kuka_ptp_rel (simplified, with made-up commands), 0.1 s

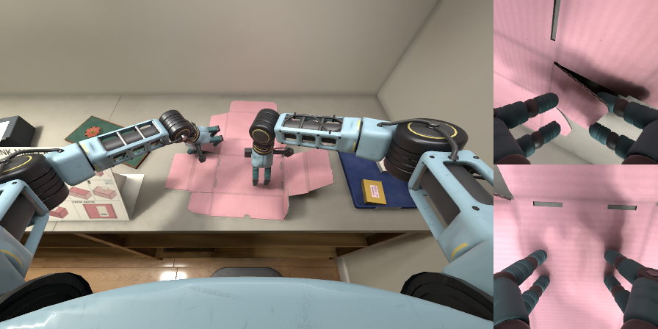R joints 73 20 -98 84 74 -75 -112, 461 -46 17, 0 0 -100, -100 1 0, 69, tips 19 -43 131, 19 42 131, -19 45 131, -19 -43 131. L joints 59 39 -83 84 -125 48 160, 583 142 14, 43 -23 -87, -22 91 -35, 36, tips 19 27 111, 19 -25 110, -19 -25 109, -19 23 108. Torso joints 769. Base. Head 0 58. Camera 117 2 605, 53 0 -85, 0 -100 0

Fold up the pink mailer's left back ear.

R: GRIP(76.5)
L: PTP_REL {A1 1.35, A2 -2.33, A3 0.39, A4 -3.96, A5 4.89, A6 3.74, A7 -5.62}
L: GRIP(28.8)
L: SET_thumb({thumb_x 0.0, thumb_y -2.7, thumb_z -0.7})
L: SET_index({index_x 0.0, index_y 3.0, index_z -1.0})
L: SET_middle({middle_x 0.0, middle_y 3.0, middle_z -1.0})
L: SET_ring({ring_x 0.0, ring_y -3.2, ring_z -0.9})
